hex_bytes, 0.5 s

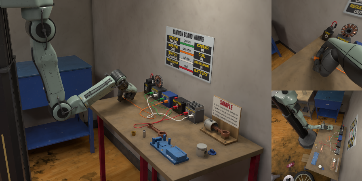R -74 724 1799, -24 92 32, 72 -5 70, 0, tips 22 43 128, 24 70 131, 8 54 75, -13 51 68. Base. Camera 734, 0 35 94, 100 0 0

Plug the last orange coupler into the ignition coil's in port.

8B290076E478869ABCFFF800800800800800800800800800800800800800800800
